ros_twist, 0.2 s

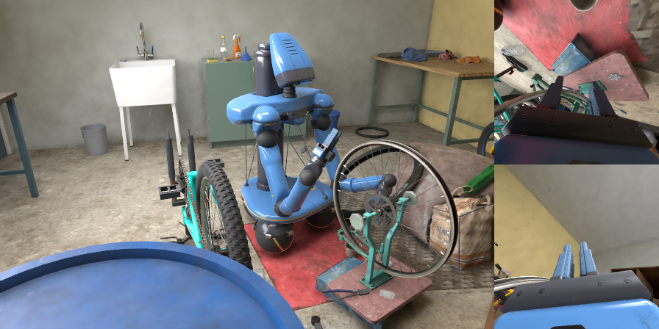R 501 -216 797, 20 52 83, 10 -85 51, 16. L 542 81 275, 3 -60 -80, 86 43 -29, 50. Base. Camera 1401 -1461 1270, -71 59 -38, 65 76 -2

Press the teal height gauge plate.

right_twist: {linear: {x: 0.000, y: 0.000, z: 0.000}, angular: {x: 0.00, y: 0.00, z: 0.00}}
right_gripper: {position: 0.016}
left_twist: {linear: {x: -0.002, y: 0.003, z: 0.001}, angular: {x: 0.03, y: 0.04, z: 0.05}}
left_gripper: {position: 0.050}
cmd_vel: {linear: {x: 0.000, y: 0.000}, angular: {z: 0.00}}
